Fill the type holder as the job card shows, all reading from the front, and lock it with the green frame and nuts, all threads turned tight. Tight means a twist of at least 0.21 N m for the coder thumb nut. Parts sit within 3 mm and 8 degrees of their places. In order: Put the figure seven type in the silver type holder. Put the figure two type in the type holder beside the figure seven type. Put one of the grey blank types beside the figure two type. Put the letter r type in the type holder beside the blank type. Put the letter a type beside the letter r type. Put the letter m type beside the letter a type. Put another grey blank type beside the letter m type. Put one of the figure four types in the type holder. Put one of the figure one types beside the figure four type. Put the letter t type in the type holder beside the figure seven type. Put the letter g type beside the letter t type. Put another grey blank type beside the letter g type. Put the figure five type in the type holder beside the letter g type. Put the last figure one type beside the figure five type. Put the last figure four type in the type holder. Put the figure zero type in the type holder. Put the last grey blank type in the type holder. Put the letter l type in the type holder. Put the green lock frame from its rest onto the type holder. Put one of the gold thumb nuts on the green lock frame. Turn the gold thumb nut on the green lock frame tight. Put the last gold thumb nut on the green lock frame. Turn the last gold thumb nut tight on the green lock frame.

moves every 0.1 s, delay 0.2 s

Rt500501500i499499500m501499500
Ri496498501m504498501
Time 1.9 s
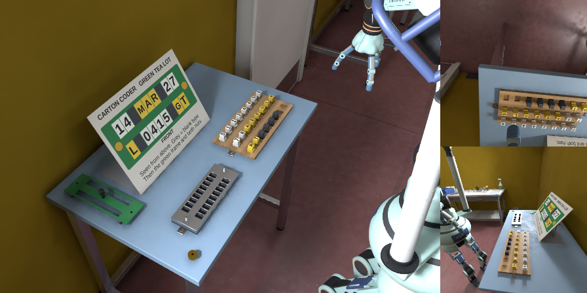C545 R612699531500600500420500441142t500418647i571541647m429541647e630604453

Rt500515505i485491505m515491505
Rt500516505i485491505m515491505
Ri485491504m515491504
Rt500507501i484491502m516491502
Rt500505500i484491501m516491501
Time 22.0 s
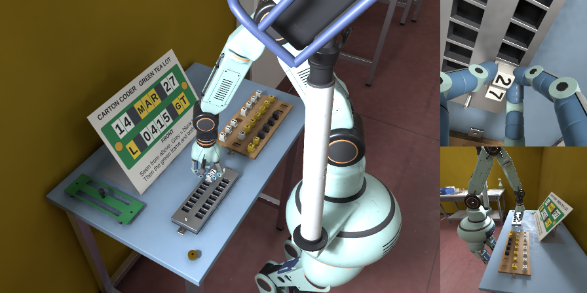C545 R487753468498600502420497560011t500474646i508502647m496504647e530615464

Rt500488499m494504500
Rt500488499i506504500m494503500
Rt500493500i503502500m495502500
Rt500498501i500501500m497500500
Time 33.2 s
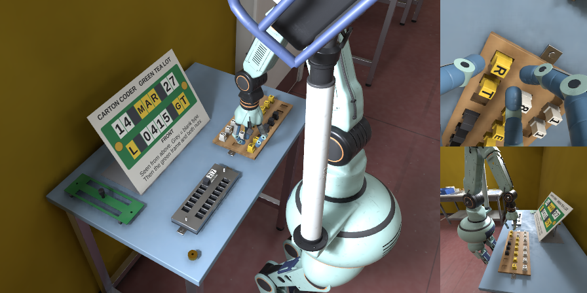C545 R521747502500600499414500552031t500460647i513508646m486508647e551607474

R500511500
R500505500
R500502500500499500500
hold
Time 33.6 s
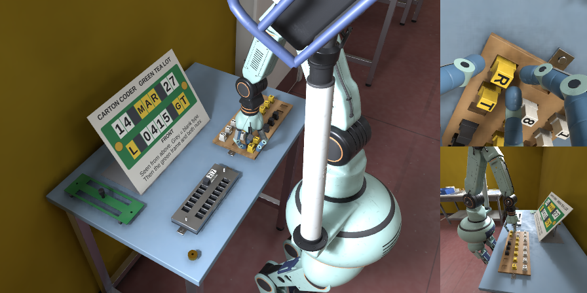C545 R522753503500600500414500552031t500460647i513508646m486508647e547611479

R500500500
Rt500511500i493496500m508496499
Rt500514500
Rt500513500i493496499m507496499
hold
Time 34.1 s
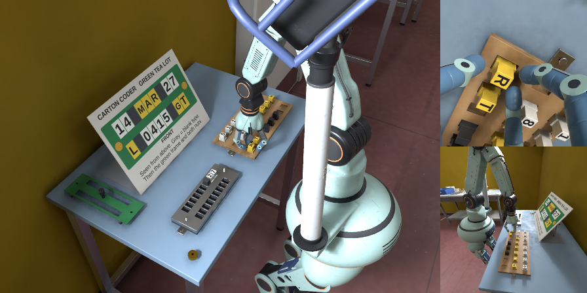C545 R522753503500600500414500551029t500462647i513507646m487507647e546611479

Rt500504500i497498499m503498499
Rt500506499i495497498m504497498
Rt500508498i493496497m506496497
Rt500509497i491495495m507495495
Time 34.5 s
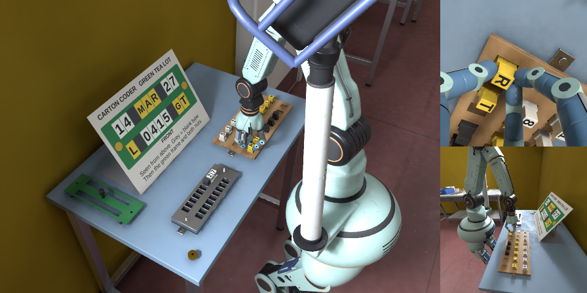C545 R522753502500600500414500551013t500473647i507504646m493504646e546611479

Rt500510496i491493494m508494494
Rt500511495i490492493m509493493
hold
hold
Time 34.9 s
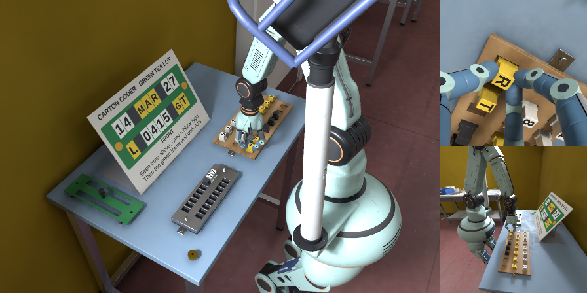C545 R522753502500600500414500551011t500475647i506504646m494504646e546611479

hold
R500491500
R500481500
R497474497
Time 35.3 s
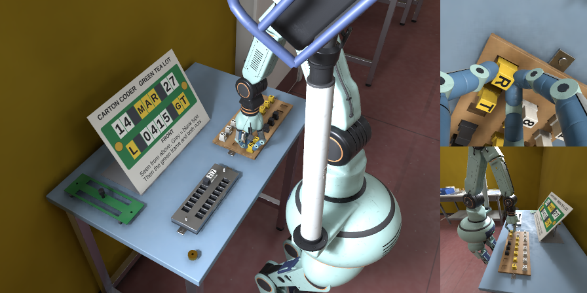C545 R522753502500600499414500551011t500475647i506504646m494504646e546611479

R492472492
R482480481
R473490471
R468496466
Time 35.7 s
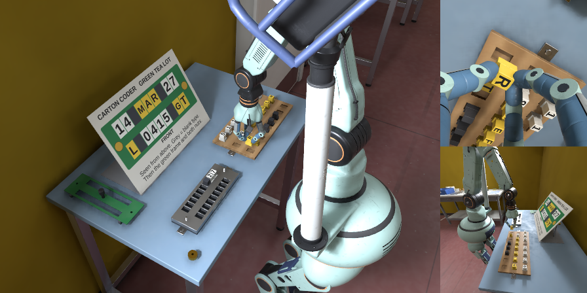C545 R519742500500600500414500551011t500475647i506504646m494504646e553606472

R466499463
R465501462
R465501462
R465501462
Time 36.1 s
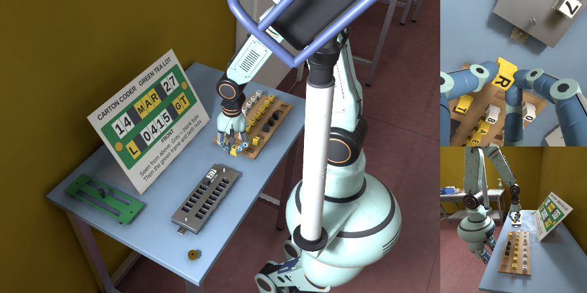C545 R507740486501600500414500551011t500475647i506504646m494504646e551606466

R466501462
R467502464
R470503468
R479507477
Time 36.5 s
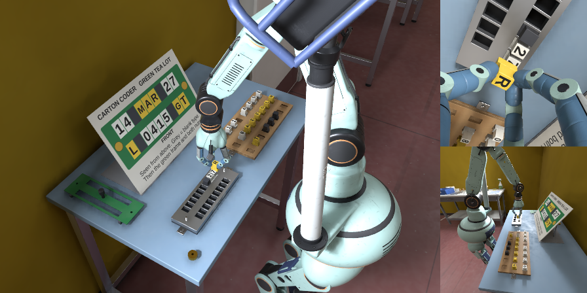C545 R490740468501600500414500551011t500475647i506504646m494504646e543608462

R489512487
R495514495
R499514499500501500500
R500511500
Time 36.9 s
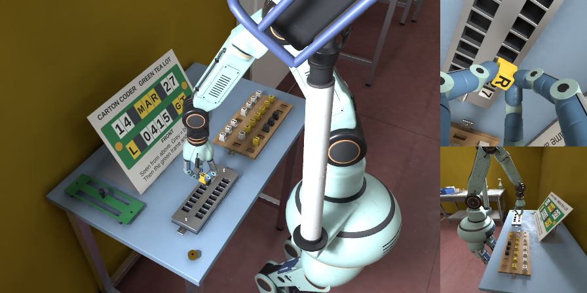C545 R482744459501600500414500551011t500475647i506504646m494504646e534611460

R500508500
R500504500
hold
hold
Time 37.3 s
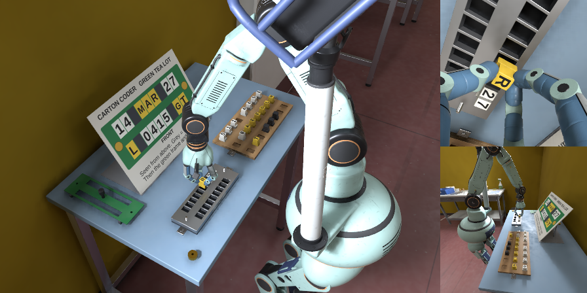C545 R482748459501600500414501552011t500475647i506504646m494504646e530614460

hold
R500501500499499500500
R500502499498498500500
R500504499
R500505500
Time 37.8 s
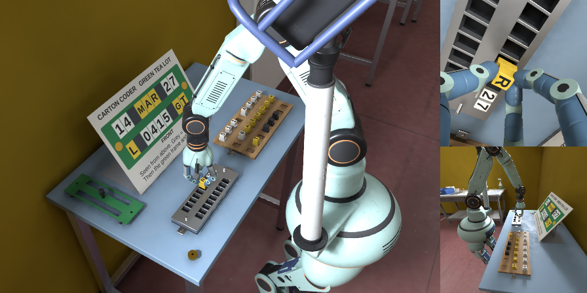C545 R482748459501600499414501551011t500475647i506504646m494504646e530614460

R500506500
R500506500
R501505500
R501505500
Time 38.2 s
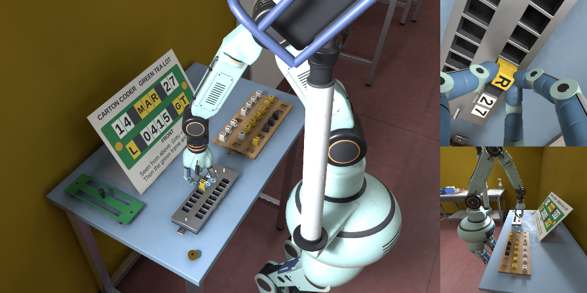C545 R482751459501600498413501550011t500475647i506504646m494504646e528615460

R500504500
hold
hold
hold
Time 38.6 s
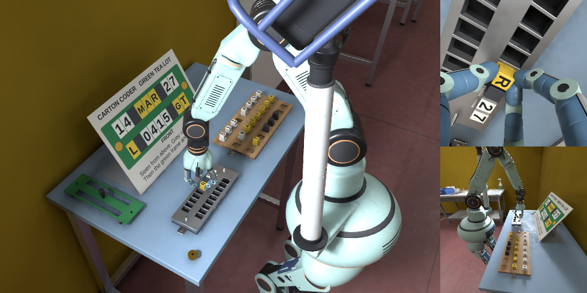C545 R482753459501600498414501550011t500475647i506504646m494504645e527616461

Rt500487500i506504500m494504500
Rt500489499
Rt500490498m494504500
Rt500488499i506503501m495503501
Rt500494501i503501501m497501501
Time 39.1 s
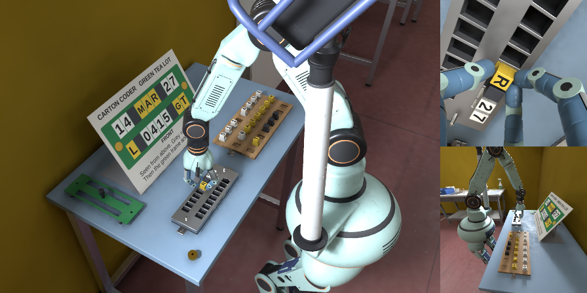C545 R482753459501600498413501550020t500467646i508506645m491506645e527616461

Rt500498501m499500501
Rt500502501
hold
hold
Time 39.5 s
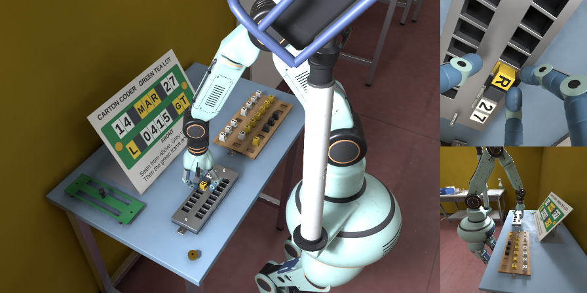C545 R482752459501600498413501550033t500458646i513508646m486508646e527616461

hold
R500494500
R500486501
R502480504
R506478510
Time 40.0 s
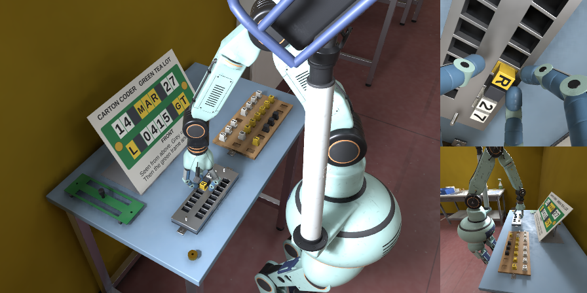C545 R482752459501600498413501550032t500460646i514508647m487508646e528616460

R513484523
R519492535
R523497542
R525499545
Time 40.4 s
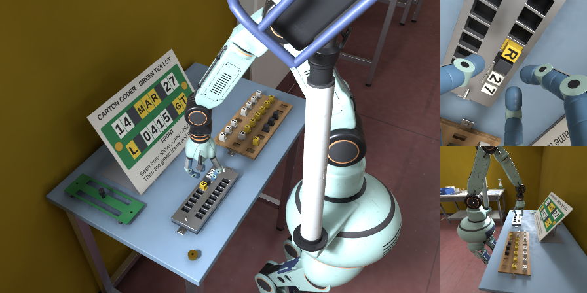C545 R485743464500600498413501550032t500460647i514508647m487508646e536611462

R526500546501500500500
R526500546
R525500546
R526500547
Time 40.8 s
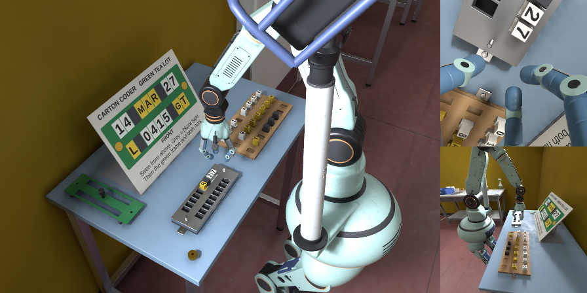C545 R494743481500600498413501550032t500460647i514508647m487508646e543609468

R526500547502501500500
R526501547
R526502547
R525503546
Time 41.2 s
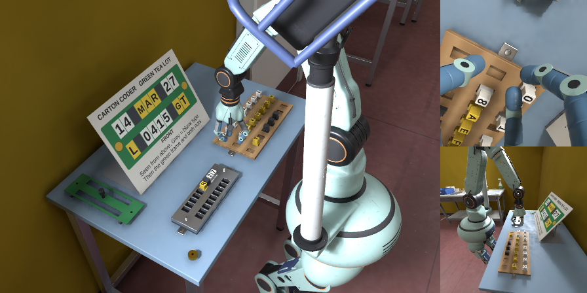C545 R507742504499600498414500551032t500460647i514508647m487508646e547609475

R521508538
R515514528
R508518516
R503519506
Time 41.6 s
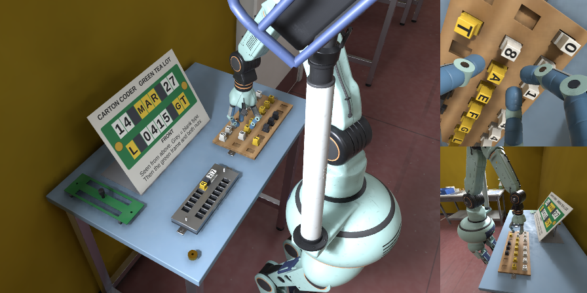C545 R517744523499600499414500551032t500460647i514508647m487508646e549612483

R501515501
R500510500
R500505499
hold
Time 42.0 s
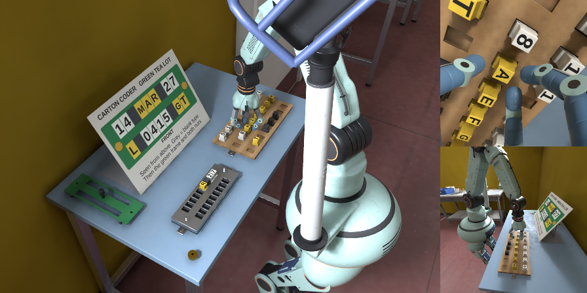C545 R520752527500600499414500551032t500460647i514508647m487508646e546616490

R500500500
hold
Rt500510500i493495499m507496499
Rt500513500
Rt500513500i493495499m507496499
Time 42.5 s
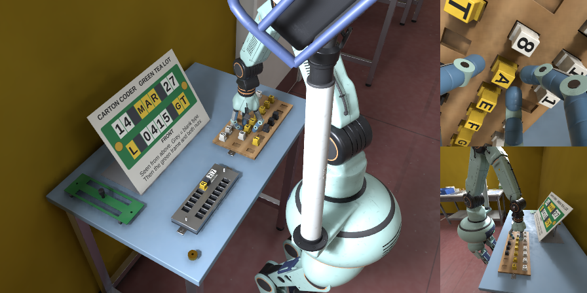C545 R520753527500600500414500551031t500460647i513508647m487508646e545616491

Ri496498499
Rt500505500i497499499
Rt500506499i495498498m504497499
Rt500508499i494496497m506496498
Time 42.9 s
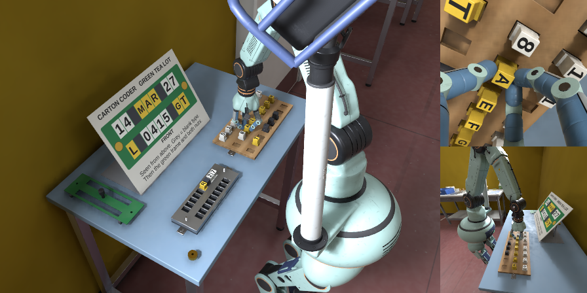C545 R520753527500600500414500551014t500473647i507504646m493504646e545616491

Rt500510498i492495496m507494497
Rt500510497i491493495m508493495
Rt500511495i490492494m509492494
Rt500511494i490491493m509492493
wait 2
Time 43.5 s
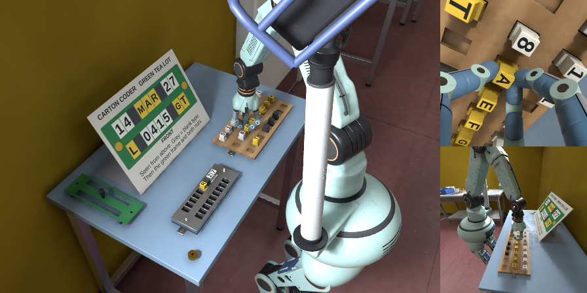C545 R520753527500600500414500551011t500475648i506504646m494504647e546616490

R500492500
R500482499
R498474496
R494471490
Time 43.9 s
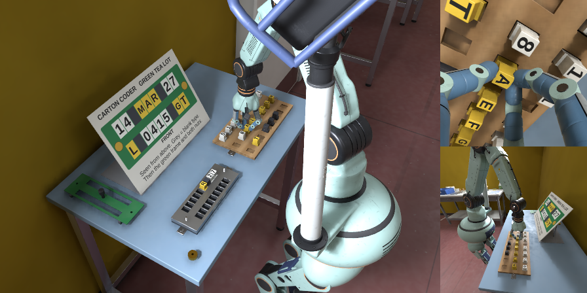C545 R519752527500600499414500551011t500474647i506504646m494504646e546616490

R487479478
R480489466
R476497459
R475500455
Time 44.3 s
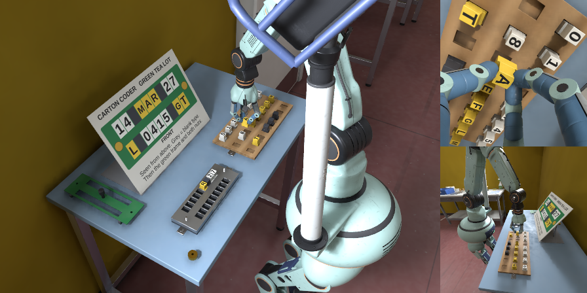C545 R517741522499600500414500551011t500474647i506504646m494504646e550610481

R474500454
R475500454
R475500455
R474500454
